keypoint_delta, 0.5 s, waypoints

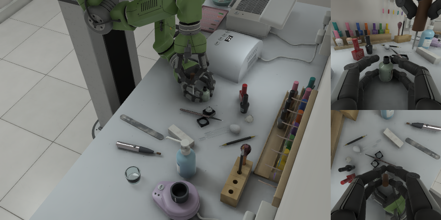R 26 727 783, 1 97 -24, -99 3 10, 0, tips 19 -4 146, 18 9 146, -18 13 147, -18 -15 147. L 70 838 826, 52 18 -84, -85 0 -52, 30, tips 19 23 147, 18 -23 146, -18 -21 146, -18 21 146. Camera 1619, -6 74 67, 100 8 0

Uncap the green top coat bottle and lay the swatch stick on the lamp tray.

R434536505497465423498469428t500503498i500497499m500495498r500506499 L503485497483521496510521512t500507500i500491500m500507495r500493495
